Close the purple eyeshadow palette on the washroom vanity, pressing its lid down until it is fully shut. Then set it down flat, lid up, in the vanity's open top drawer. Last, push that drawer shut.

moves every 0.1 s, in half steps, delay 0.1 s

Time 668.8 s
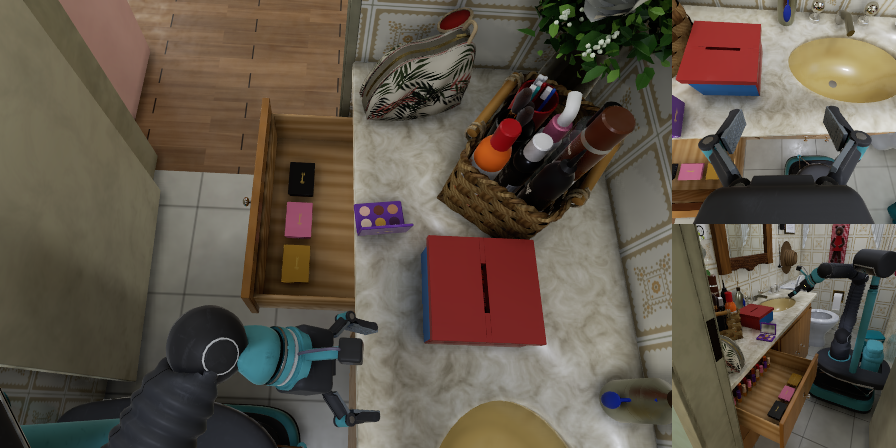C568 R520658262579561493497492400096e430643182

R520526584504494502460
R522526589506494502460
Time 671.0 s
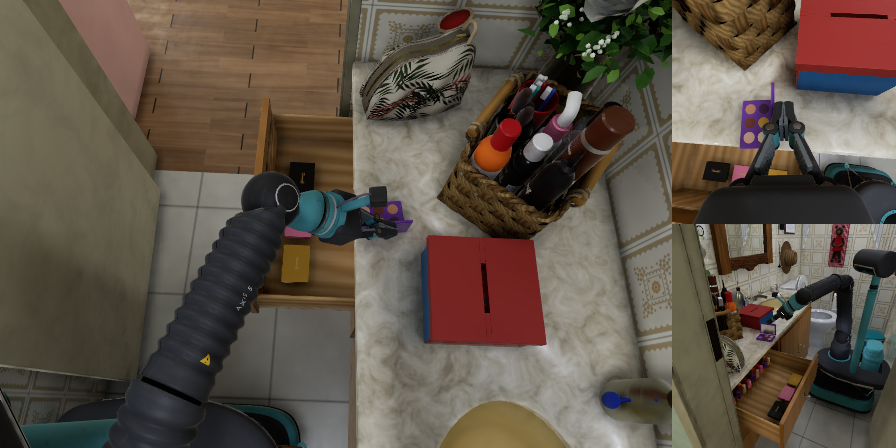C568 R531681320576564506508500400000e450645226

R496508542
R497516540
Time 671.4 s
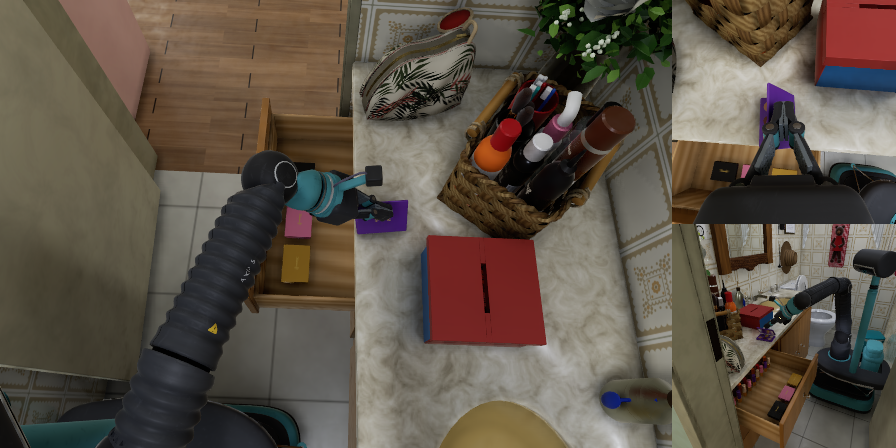C568 R530684329576565506508500400000e452648234

R500534522
R498530514
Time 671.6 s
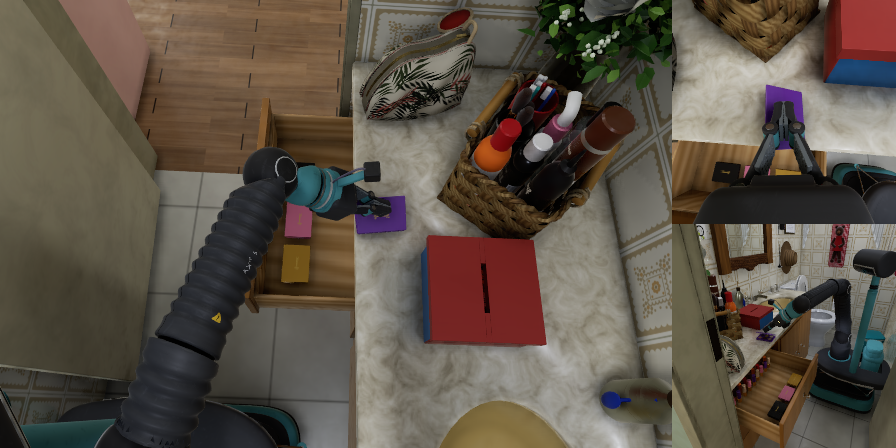C568 R530687332576564506508500400000e453649237

R499524508
R498516504
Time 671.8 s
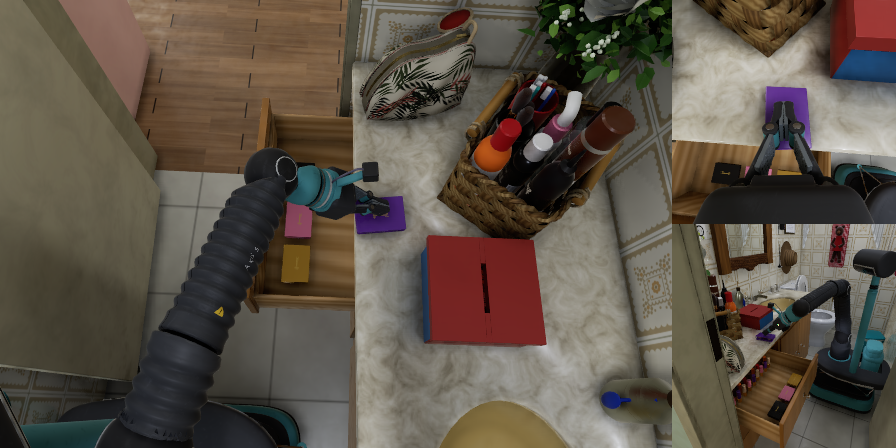C568 R529691333576564506508500400000e453650239

R499510502
hold
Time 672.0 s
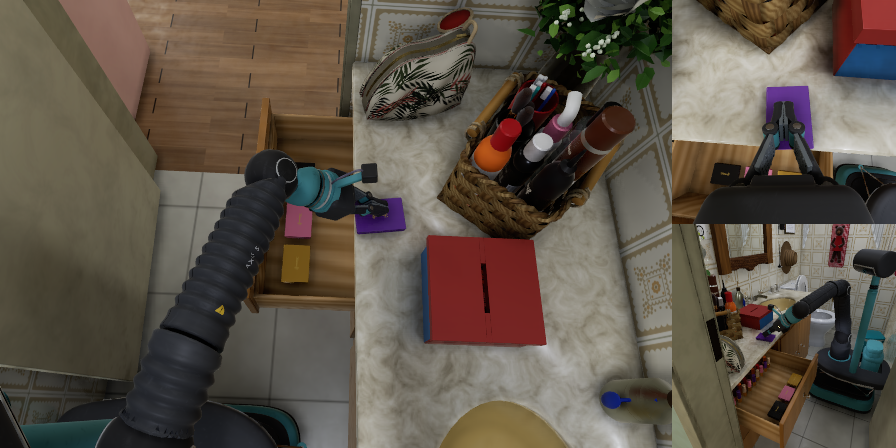C568 R529692334576564506508500400000e453650239

R500504500
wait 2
R501494498
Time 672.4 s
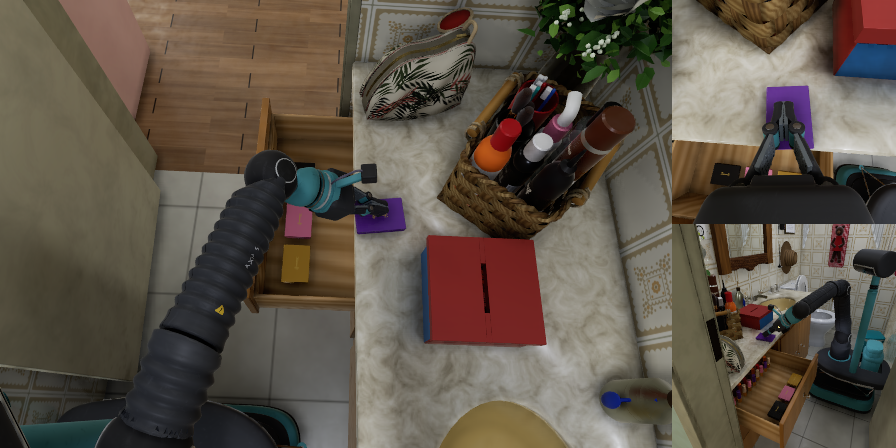C568 R529692334576564506508500400000e453650239

R502486496500500500540
R505480493500500500540
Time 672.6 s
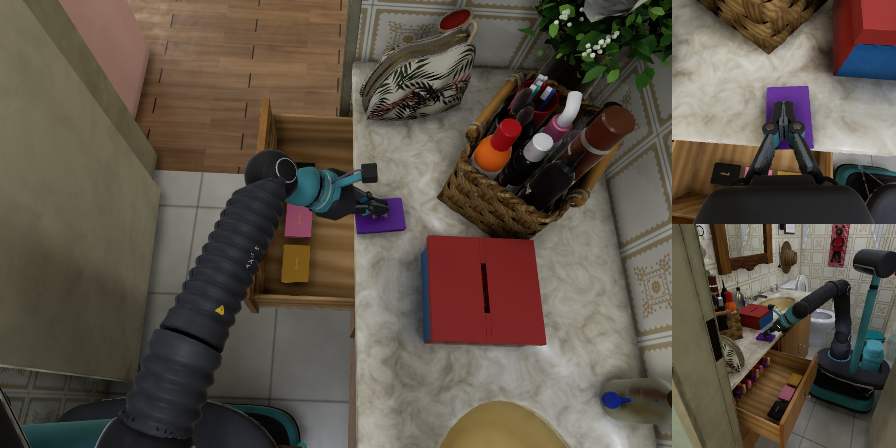C568 R530692334576564506508500400000e453650239

R508484492500500500540
R507490494500500500540
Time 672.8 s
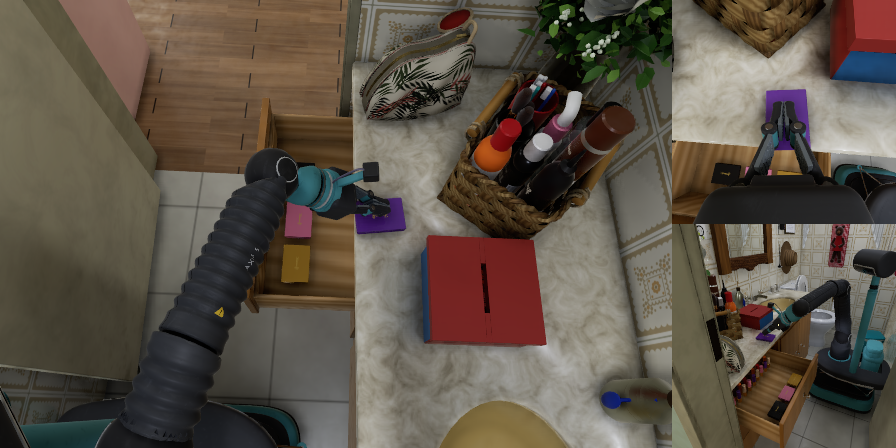C568 R530689333576564506508500400006e453650238

R504494495500500500540
R503498497500500500540
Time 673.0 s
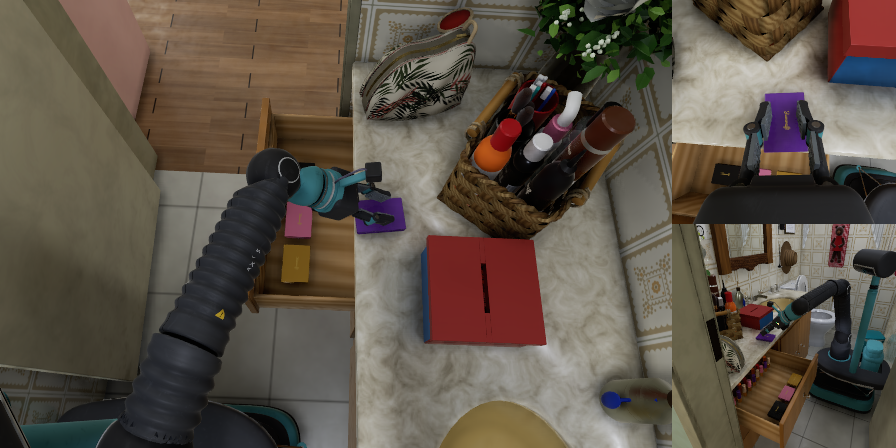C568 R531689332576564507509500400040e453649238

R501500498500500500540
R500500500500500500540
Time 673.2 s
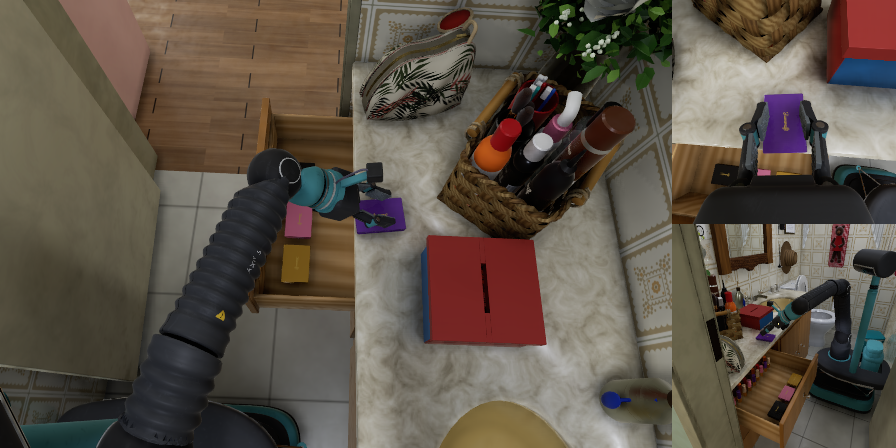C568 R531688332576564507509500400040e453649238

R500500500500500500540
R500500500500500500540
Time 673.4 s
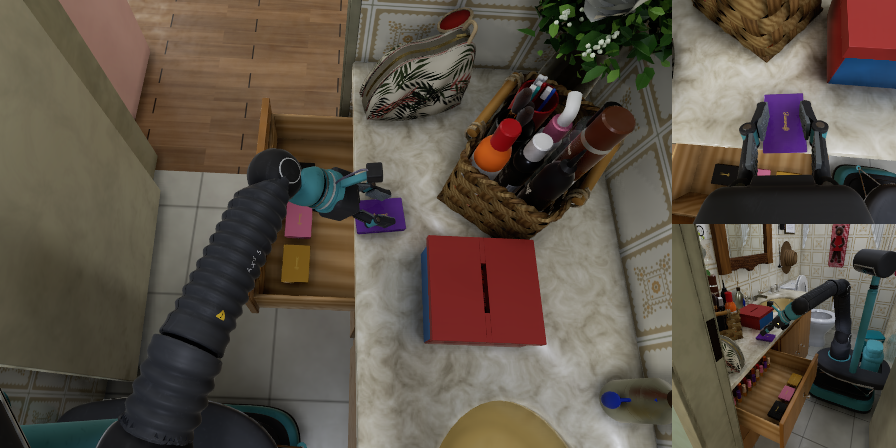C568 R531688332576564507509500400040e453649238

R500500500500500500540
R500500500500500500531
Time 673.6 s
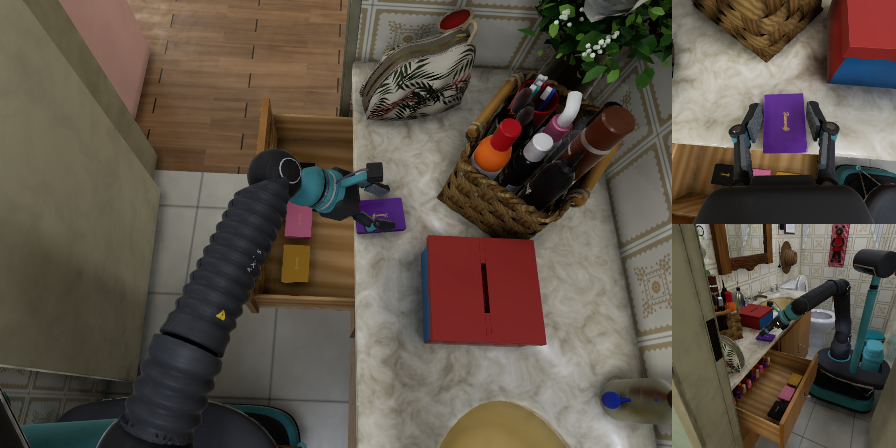C568 R531689332576564507509500400067e453649238

hold
hold
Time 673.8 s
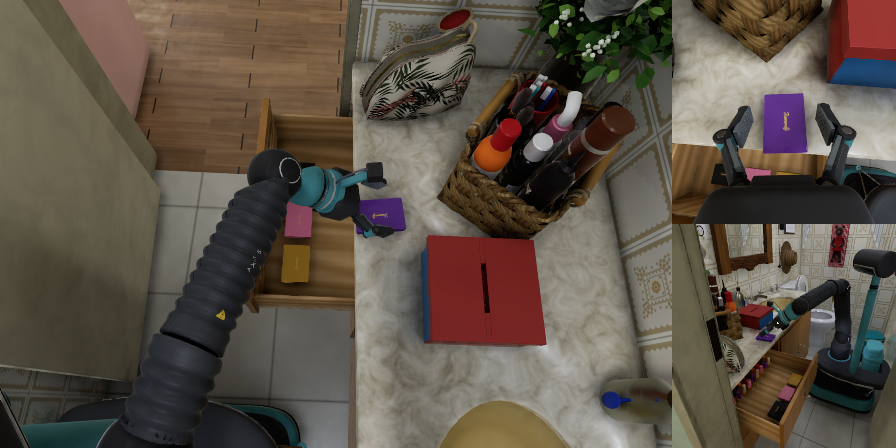C568 R531689332576564507509500400080e453649238

hold
R500514500
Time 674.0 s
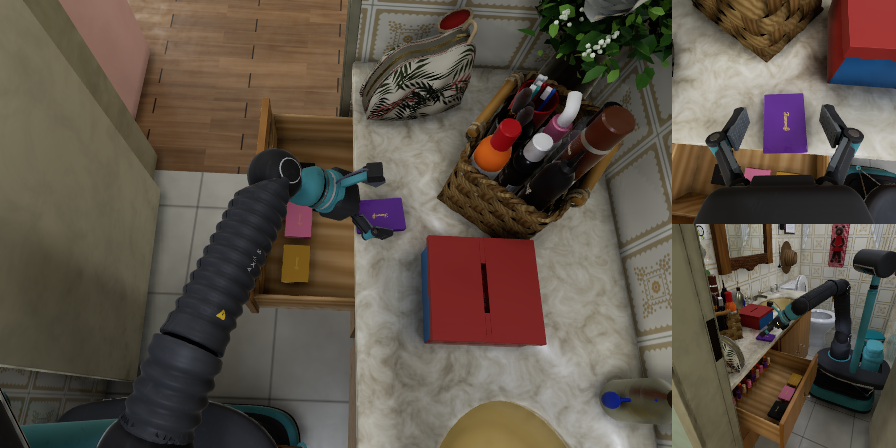C568 R531689332576564507509500400089e453649238

R500528500
R500532500
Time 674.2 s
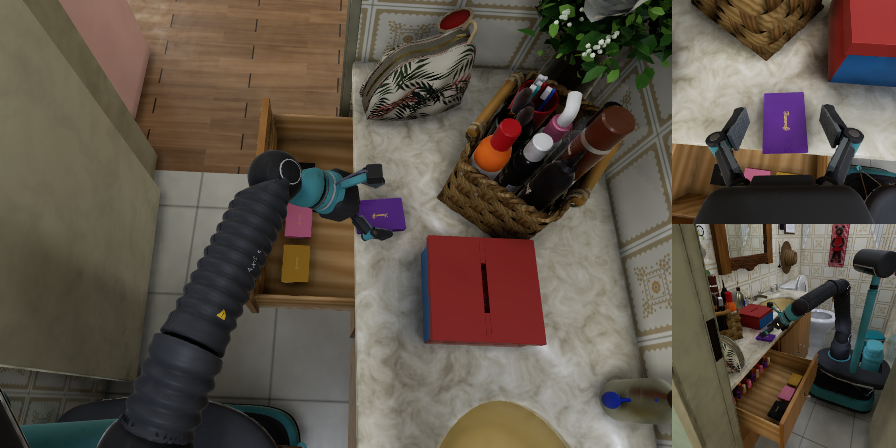C568 R531691332576564506508500400089e453649238

R500528500
R500518500
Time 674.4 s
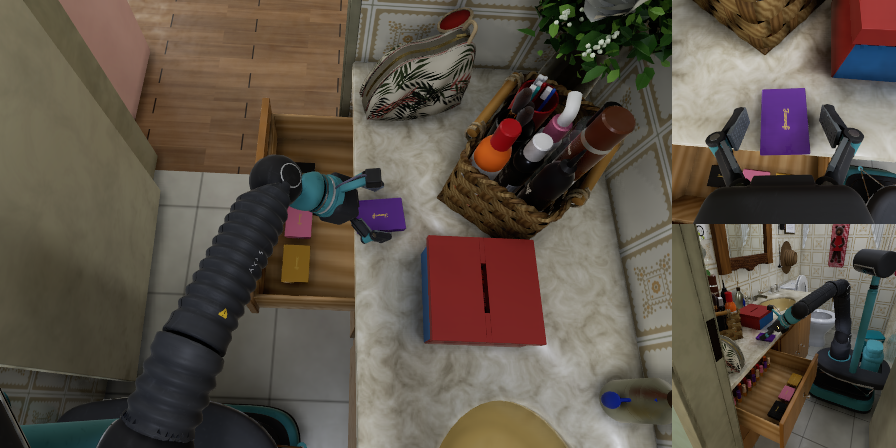C568 R531694332576564506508500400089e454649238

hold
hold
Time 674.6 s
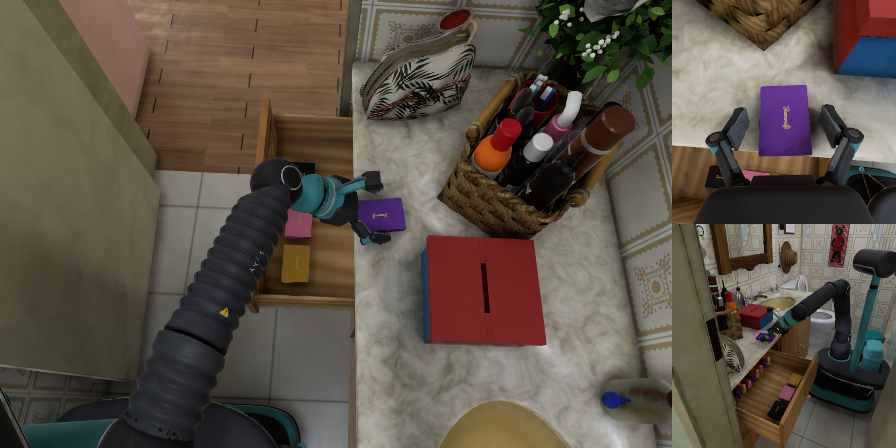C568 R531696332576564506508500400089e454650238

R498500499500500500462
hold
hold
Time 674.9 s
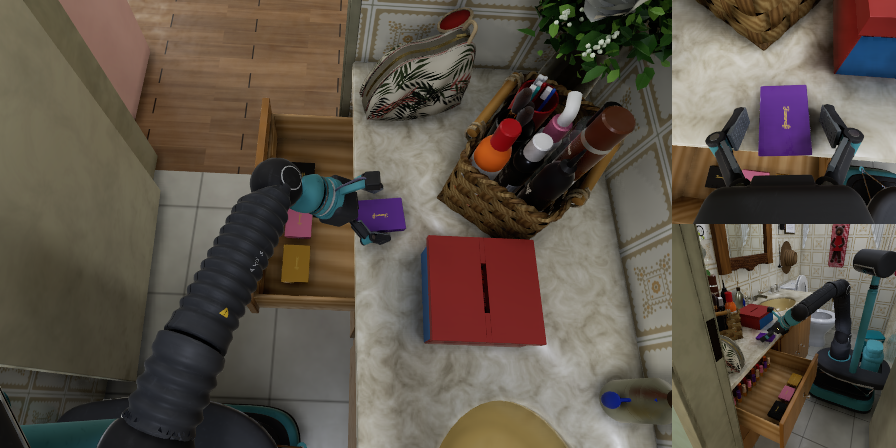C568 R531696332576564506508500400089e454650238

hold
hold
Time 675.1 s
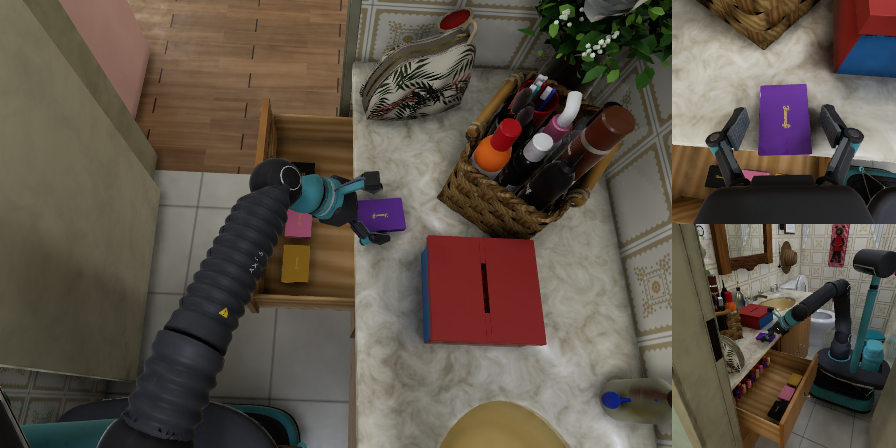C568 R531696332576564506508500400088e454650238

hold
hold
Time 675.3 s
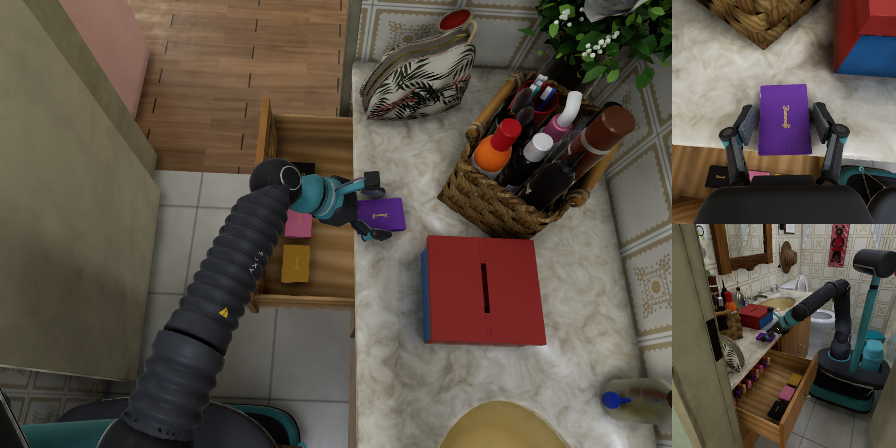C568 R531696332576564506508500400063e454650238

hold
R500496500
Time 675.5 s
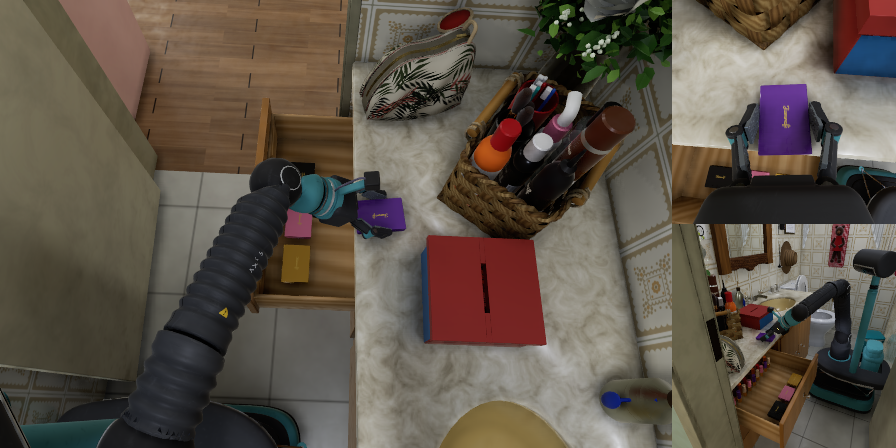C568 R531696332576564506508500400062e454650238

R497486501
R494476500
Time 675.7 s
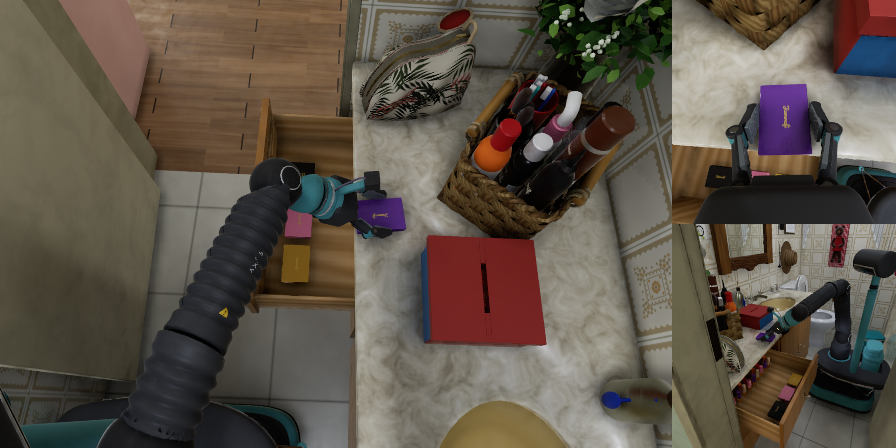C568 R531696332576564506508500400062e454650238

R490470498
R489472500
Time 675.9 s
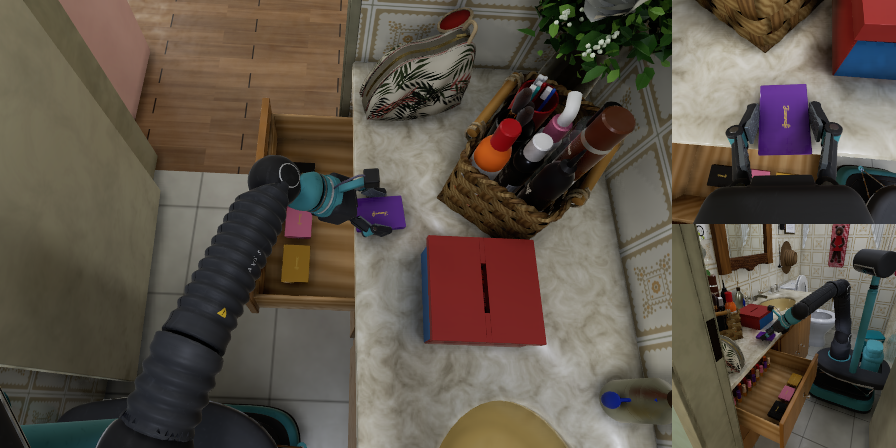C568 R530693332576564506508500400062e453649238

R494484500
hold
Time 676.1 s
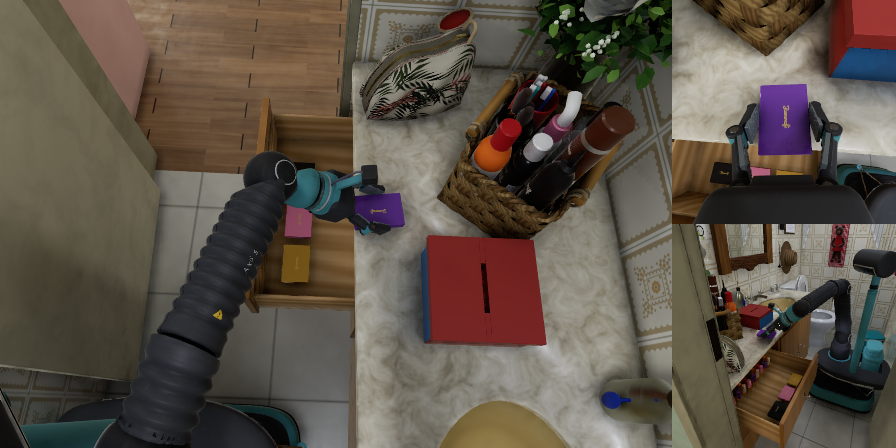C568 R529691332576564507509500400062e453649238

hold
hold
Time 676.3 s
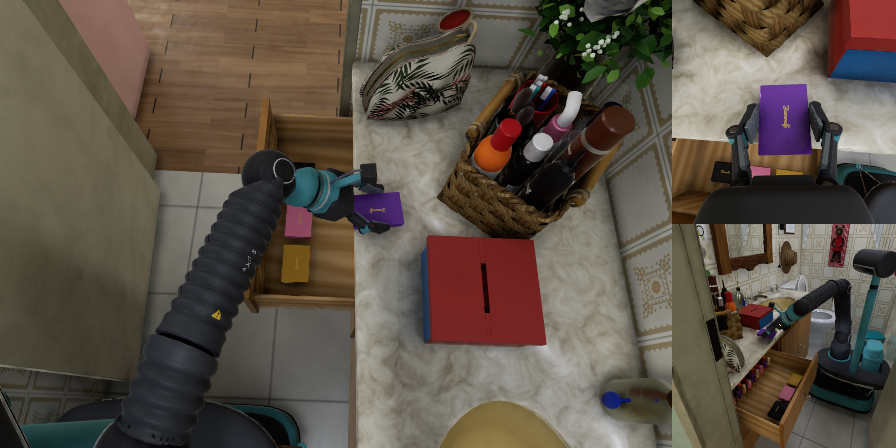C568 R529690332576564506508500400062e453649237

R484496507500496500500
R464492513500490500500
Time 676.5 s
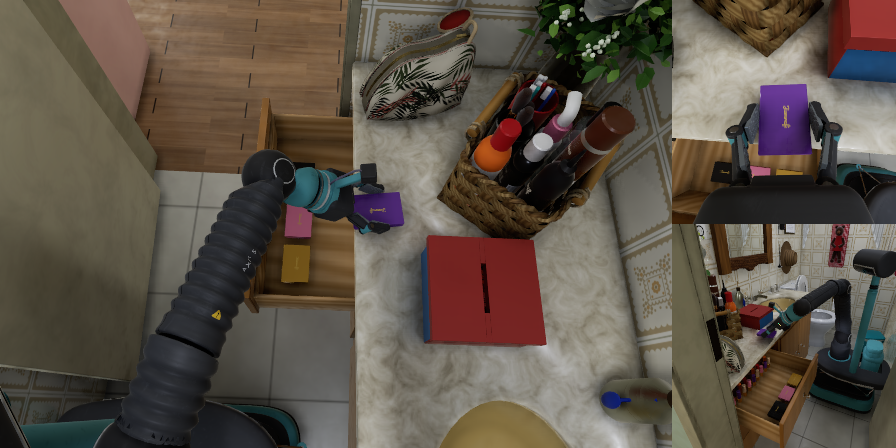C568 R529690332576564507509500400062e453649237

R437488522500484500500
R419490529500478500500
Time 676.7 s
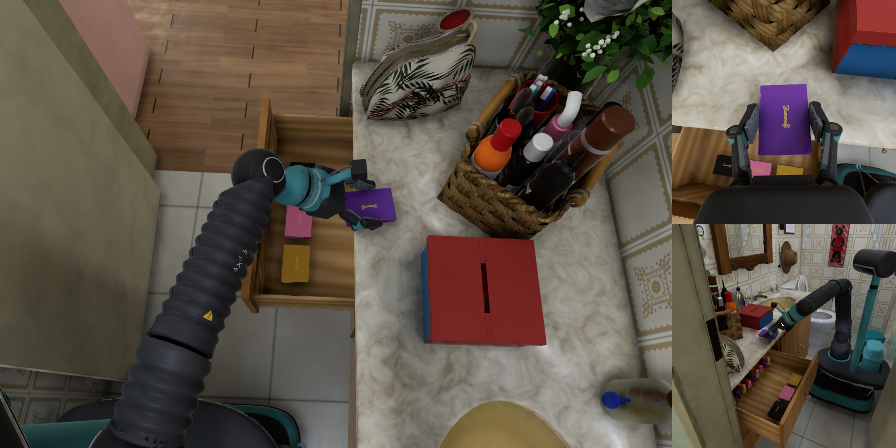C568 R524689334576564510513500401062e451649237

R409500536500472500500
R410516541500468500500
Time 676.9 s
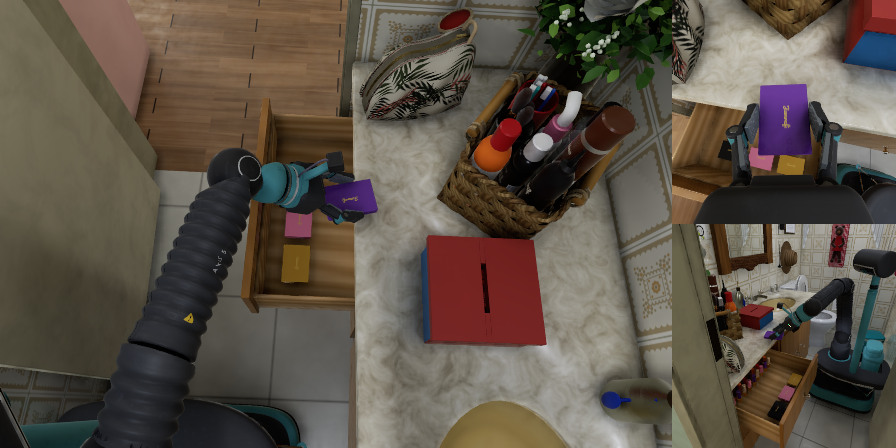C568 R517688337575564515520500402062e448648235

R420536543499466502500
R436558545501464503500
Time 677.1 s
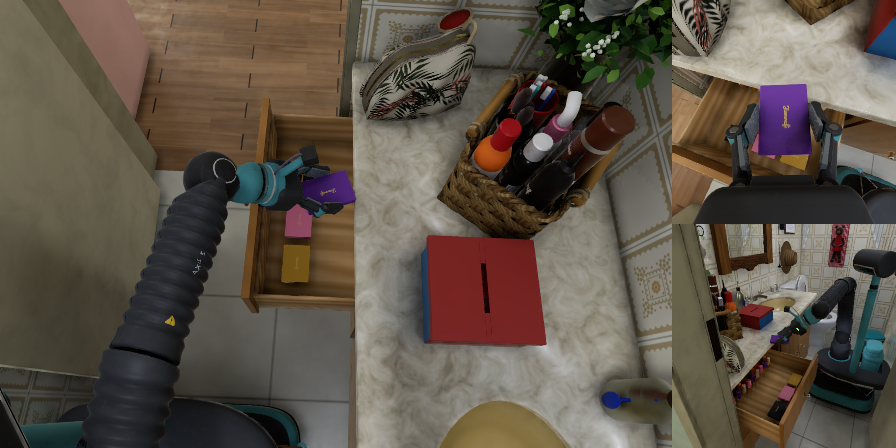C568 R504690342573564526534499406062e446647233

R461580542501464503500
R482592538502466501500
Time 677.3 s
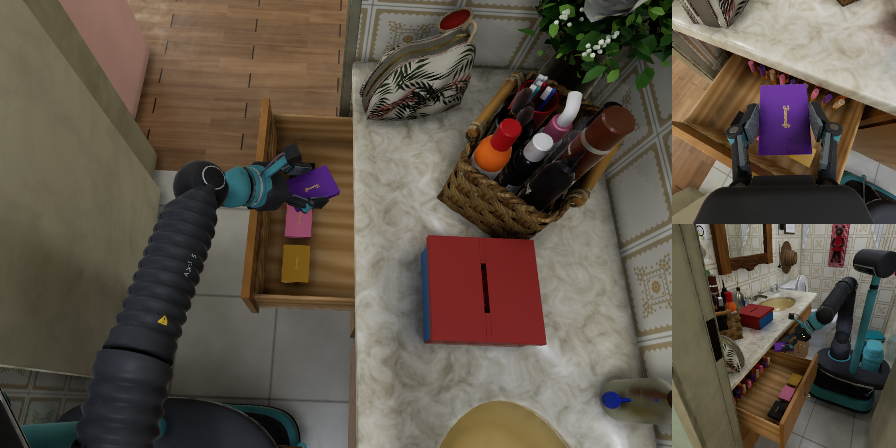C568 R498697347568564535546500411062e444646232

R501600533500470500500
R515602528499474502500
